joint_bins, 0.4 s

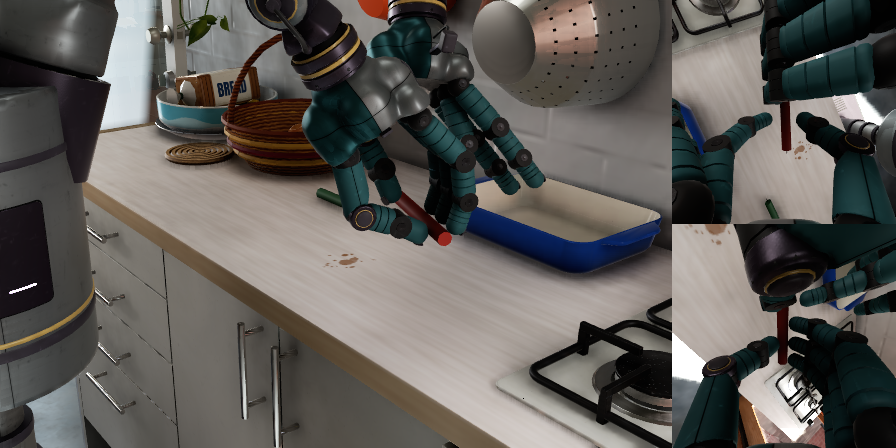R joints -53 60 -1 108 16 -2 -35, 445 483 134, 17 50 -85, 30 79 53, 14, tips 0 -23 231, 37 20 234, 0 20 234, -37 19 234. L joints -54 -54 -92 128 117 -47 -119, 373 526 149, 34 -29 -89, -40 -90 14, 41, tips 0 36 232, 37 -164 207, 0 -33 235, -37 -164 207. Torso joints 238. Camera 1169 -222 501, -74 57 -35, 61 79 0

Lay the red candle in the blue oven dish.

129 140 134 109 123 130 126 0 128 128 128 128 128 128 128 128 128 128 128 128 167 121 164 127 153 108 107 52 128 128 128 128 128 128 128 128 128 128 128 128 128
